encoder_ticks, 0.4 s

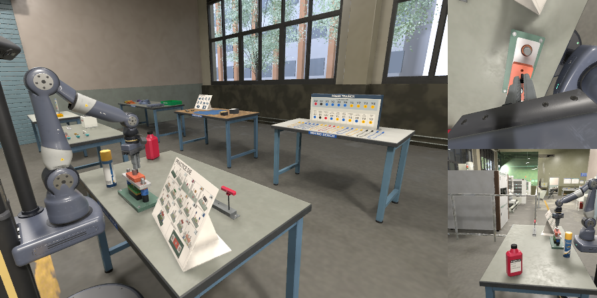R joints 0 7 110 0 63 -120, 363 2 189, 1 0 -100, -87 -50 0, 9. Torso joints 471. Base. Camera -31 -1090 580, 63 72 -29, 75 -67 -4
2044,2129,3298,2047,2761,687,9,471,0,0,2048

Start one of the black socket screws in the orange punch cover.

2043,2132,3300,2047,2757,689,0,471,0,0,2048
